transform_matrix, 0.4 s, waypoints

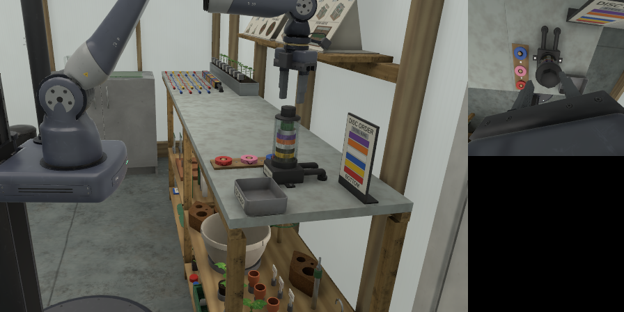R 630 33 231, 0 0 -100, 55 -84 0, 54. Base. Camera 414 -975 434, 6 94 -35, 100 -6 4
matrix: 0.835 0.550 -0.005 0.630 0.550 -0.835 -0.001 0.033 -0.004 -0.002 -1.000 0.231; gripper: 0.054
base: 0.000 0.000 0.000

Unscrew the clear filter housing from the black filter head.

matrix: 0.835 0.551 -0.004 0.622 0.551 -0.835 -0.001 0.022 -0.004 -0.002 -1.000 0.216
